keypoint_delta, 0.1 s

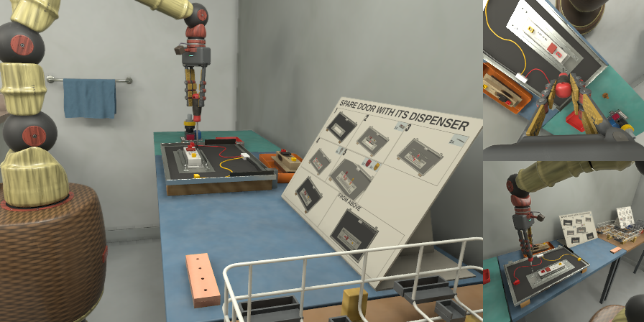R -155 114 1272, 0 100 -1, -84 1 54, 30. Camera 301, 1 25 97, 100 -2 0

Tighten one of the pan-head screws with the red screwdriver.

R500503500466500511532499493
